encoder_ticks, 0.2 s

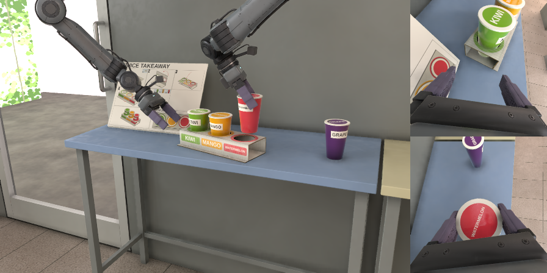R joints 40 49 -130 117 37 -90 -50, 200 -299 173, 33 -45 -83, -81 -59 0, 79. L joints -37 12 -20 86 -28 -9 151, 127 24 69, 31 -68 -67, -91 -41 0, 94. Torso joints 687. Base. Camera -711 -1023 411, 67 69 -29, 71 -70 -3
2508,2602,568,3375,2468,1022,1481,79,1627,2184,1818,3032,1728,1950,3762,94,687,0,0,2048

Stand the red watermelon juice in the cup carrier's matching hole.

2509,2572,540,3372,2472,996,1525,75,1628,2183,1817,3031,1728,1950,3762,94,687,0,0,2048
